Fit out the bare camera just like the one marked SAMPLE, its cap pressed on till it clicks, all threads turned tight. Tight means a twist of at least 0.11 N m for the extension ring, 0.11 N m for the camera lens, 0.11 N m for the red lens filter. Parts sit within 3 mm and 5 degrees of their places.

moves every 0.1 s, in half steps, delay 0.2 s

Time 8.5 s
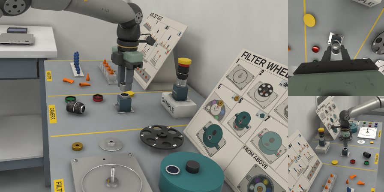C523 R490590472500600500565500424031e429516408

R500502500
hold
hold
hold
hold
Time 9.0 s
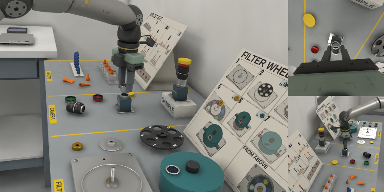C523 R491590473500600500565500424031e429516408

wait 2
R500514502
R499526504500502500500
R499520504500512500500
R502504500500530500500
R502502500500562500500
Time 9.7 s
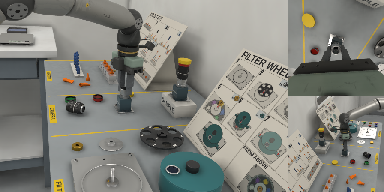C523 R490594473500600500560500420031e429517409

R502502500500594500500
R502502500502606500500
R502502500500608500500
R502502500500610500500
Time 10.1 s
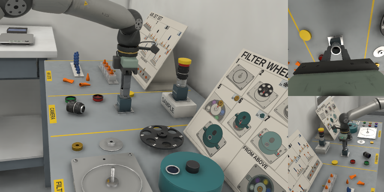C523 R490594473500600500504500400031e427516412

R502502500500610498500
R502502500500608498500
R502502500500608500500
R502502500500608500500
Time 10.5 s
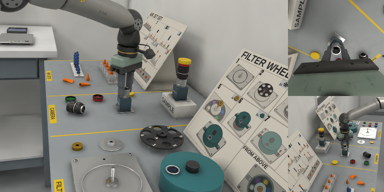C523 R490594473500600500422500438031e424514415

R502502500500608500500
R502502500498608500500
R502502500498608500500
R502502500500608500500
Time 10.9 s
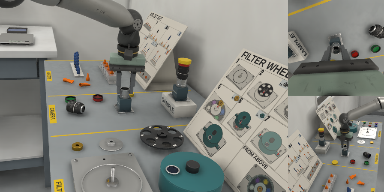C523 R490594473500600500400500506031e422512419

R502502500500608500500
R502502500498608500500
R502502500498608500500
R502502500500608500500
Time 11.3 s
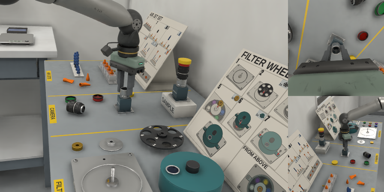C523 R490594473500600500438500578031e419511423

R502502500500608500500
R502502500500608500500
R502502500500608500500
R502502500500608500500
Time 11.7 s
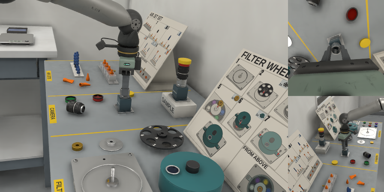C523 R490594473500600500516500599031e416511428

R502502500500608500500
R502502500500608500500
R502502500500608500500
R502502500500608500500
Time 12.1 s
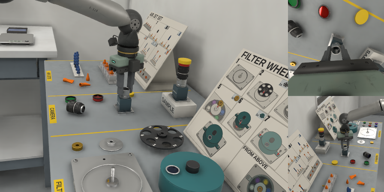C523 R490594473500600500584500554031e413512432

R502502500500608500500
R502502500500608500500
R502502500500608500500
R502502500500608500500
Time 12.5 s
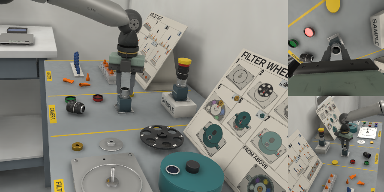C523 R490594473500600500596500474031e411513436

R502502500500602500500
R502502500500574500500
R502502500500542500500
R502502500500518500500
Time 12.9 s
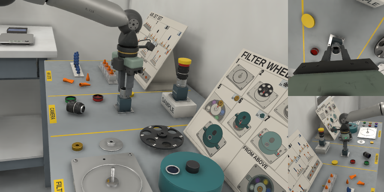C523 R490594473500600500552500415031e409515439

hold
R502502500500500500500
hold
R502502500500500500511
hold
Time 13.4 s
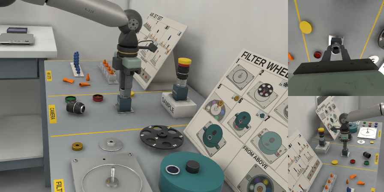C523 R490594473500600500548500412031e409515440

hold
hold
R500500500500496500500
R500500500500486500500
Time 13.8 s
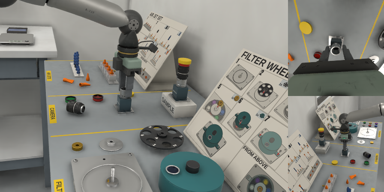C523 R491594473500600500548500412042e409516440

R500498500500470500500
R498498500500438500500
R500500500500408500500
R500500500500394500500
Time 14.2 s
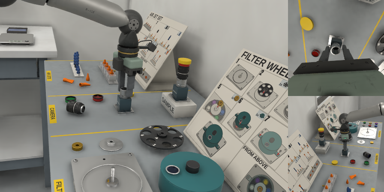C523 R490594473500600500576500435042e409515439

R500500500500392500500
R500500500500392500500
R500500500500392500500
R500500500500392502500
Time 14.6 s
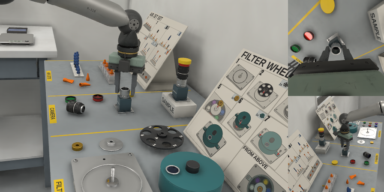C523 R491594473500600500600500502042e412513435

R500500500500392502500
R500502500500392500500
R498500500500392500500
R500500500500394500500
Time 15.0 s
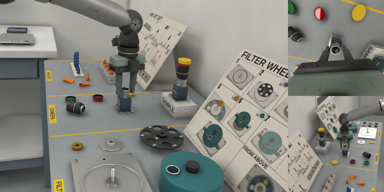C523 R491594473500600500565500576042e414512430

R502500500500394500500
R500500500500392500500
R500498500500392500500
R500500500500392502500
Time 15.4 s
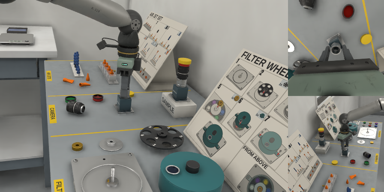C523 R491594473500600500488500599042e417511426

R500500500500392502500
R500500500500392500500
R498500500500392500500
R500500500500392500500
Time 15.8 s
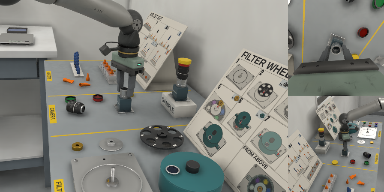C523 R491594473500600500418500557042e420512422

R500502498500394500500
R500500500500394500500
R500500502500392500500
R500500500500392500500
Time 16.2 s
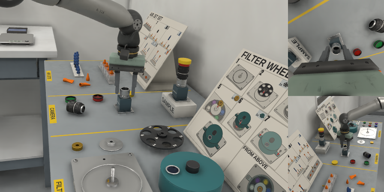C523 R490594473500600500402500478042e423513418

R500500500500392500500
R500500500500392500500
R500500500500392500500
R500500500500392500500
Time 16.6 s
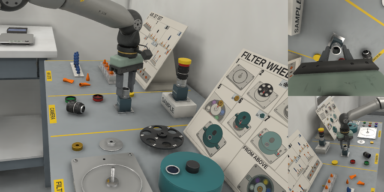C523 R490594473500600500461500408042e425514414

R500502498500394500500
R500500500500394500500
R500500500500398500500
R500500500500426500500
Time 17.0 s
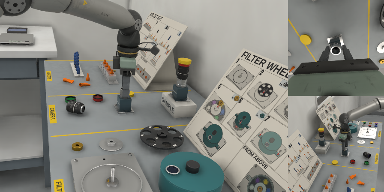C523 R491594473500600500532500405042e428516410

R500500500500458502500
R500500502500480502500
hold
hold
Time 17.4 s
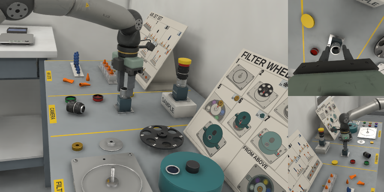C523 R491594473500600499566500425042e429518409

R498500500500502500460
R500500500500500500460
R500500500500500500468
hold
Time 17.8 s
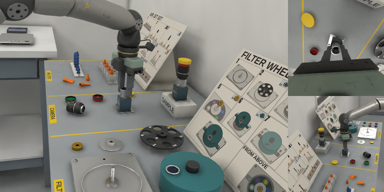C523 R490594473500600499566500425032e429518409

R500500500500502500500
R500500500500514500500
R500500500500530498500
R500500500500562498500
R500500500500594500500
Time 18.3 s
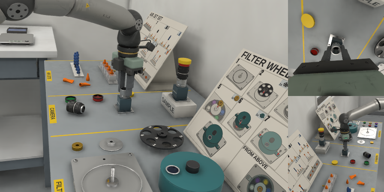C523 R490594473500600500556500417032e429517410

R500500500500606500500
R500500500500608500500
R500500500500608500500
R500500500500608500500
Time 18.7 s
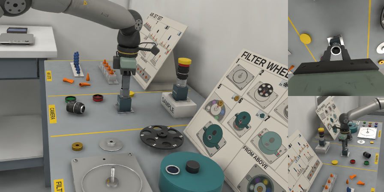C523 R490594473500600500483500402032e426515413

R500500500500608500500
R500500500500608500500
R500500500500608500500
R500500500500608500500
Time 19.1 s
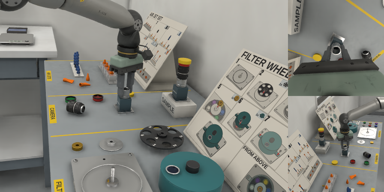C523 R490594473500600500421500438032e424513417

R500500500500608500500
R500500500500608500500
R500500500498608500500e492498513
R500500500498606500500
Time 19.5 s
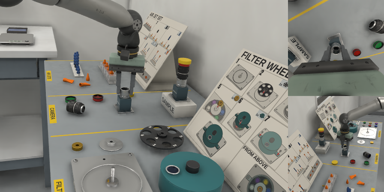C523 R490594473500600500404500528032e421512421

R500500500500606500500
R500500500500608500500
R500500500500608500500
R500500500500608500500
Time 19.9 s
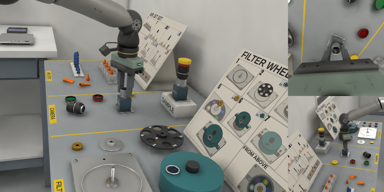C523 R490594473500600500456500590032e418511424

R500500500500608500500
R500500500500608500500
R500500500500608500500
R500500500500608500500
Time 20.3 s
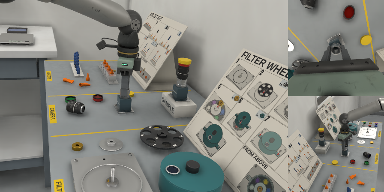C523 R490594473500600500527500596032e416511428

R500500500500608500500
R500500500500608500500
R500500500500608500500
R500500500500608500500
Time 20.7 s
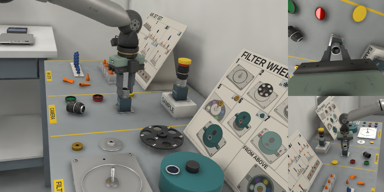C523 R490594473500600500590500545032e413512433

R500500500500608500500
R500500500500608500500
R500500500500608500500
R500500500500602500500
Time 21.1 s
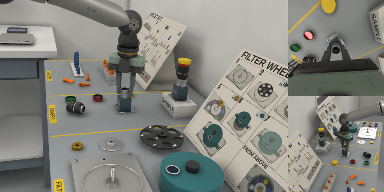C523 R490594473500600500593500463032e411514437

R500500500500574500500
R500500500500542500500
R500500500500520500500
hold
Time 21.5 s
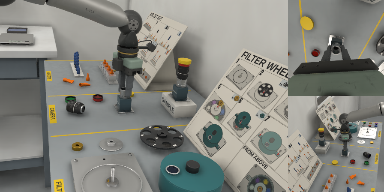C523 R490594473500600500552500414032e409515439

hold
R500500500500498500510
hold
R500500500500500500500
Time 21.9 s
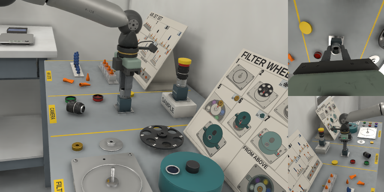C523 R490594473500600500547500412032e409515440

hold
R500500500500496500500
R500500500500474500500
R500500500500446500500
R500500498500420500500
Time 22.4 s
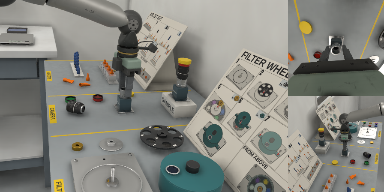C523 R490594473500600500551500414042e409515439

R500500500500402500500
R500500500500394500500
R500500500500392500500
R500500498500392500500
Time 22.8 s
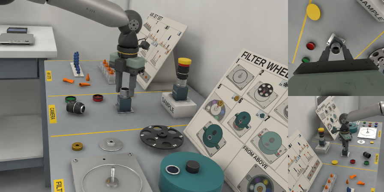C523 R490594473500600500593500462042e411513436

R500500500500392500500
R500500500500392500500
R500500500500392500500
R500500500500392502500
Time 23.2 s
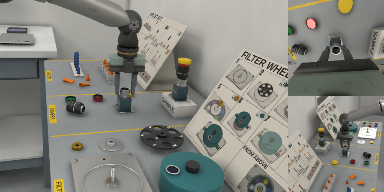C523 R490594473500600500590500544042e413512431

R500500500500392502500
R500500500500394500500
R500500500500392500500
R500500500500392500500
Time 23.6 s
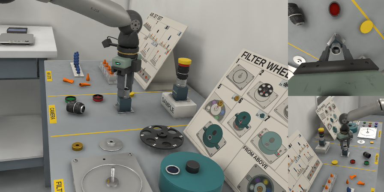C523 R490594473500600500528500596042e416511427

R500500500500392500500
R500498500500392500500
R500500500500392500500
R500502500500394500500
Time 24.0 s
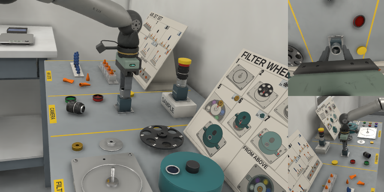C523 R490594473500600500439500579042e419511423

R500500500500394500500
R500500500500392500500
R500500500500392500500
R500502500500392500500
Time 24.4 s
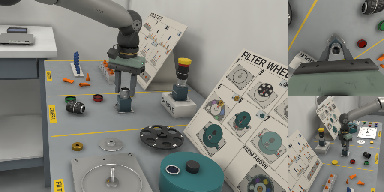C523 R490594473500600500402500518042e422512419

R500502500500392500500
R500500500500392500500
R500498500500392500500
R500500498500392500500
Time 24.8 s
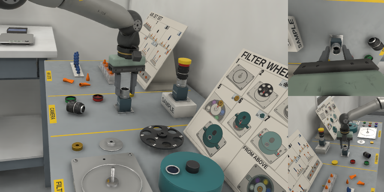C523 R490594473500600500421500439042e425514415

R500502500500392500500
R500502500500392500500
R500500502500396500500
R500500500500414500500
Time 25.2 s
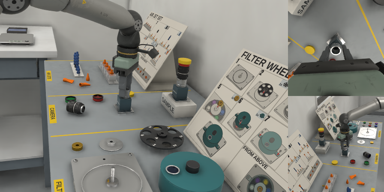C523 R490594473500600500503500400042e428516411

R500500500500434500500
R500500500500464500500
R500500500500488500500
hold
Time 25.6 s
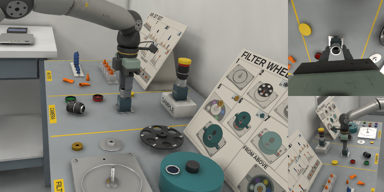C523 R490594473500600500550500413042e429517409

hold
R500500500500502500460
R500500500500502500460
R500500500500500500468
